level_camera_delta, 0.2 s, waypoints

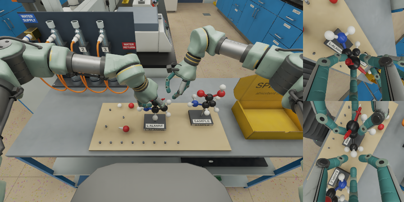R 99 447 444, -33 92 -18, 2 20 98, 32, tips 0 -24 146, 20 12 146, -22 12 146. L 14 455 400, 34 90 28, 13 -34 93, 35, tips 0 25 144, 21 -14 146, -23 -13 145. Base. Head 0 48. Camera 1391, 0 75 66, 100 0 0

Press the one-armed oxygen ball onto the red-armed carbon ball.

R500500500500500500510t500493500i507504500m495503500 L500498500501500500506t500504502i504499501m498499501 B500500500
